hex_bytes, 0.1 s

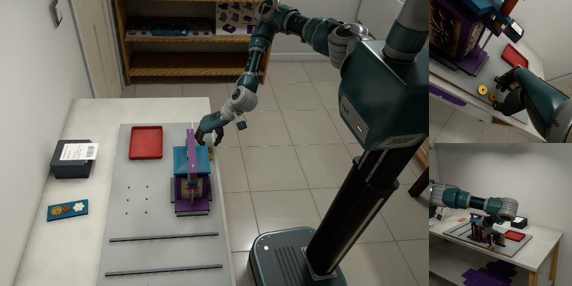R 34 855 836, -1 100 1, -100 -1 -9, 29, tips 15 25 124, 24 68 125, 6 69 125, -10 41 60, -22 40 54. Base. Camera 916, 4 71 70, 100 -6 0

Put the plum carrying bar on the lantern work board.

82B8066EB800800800B438008008008008008008008008008007FA8167F68067EF800800800
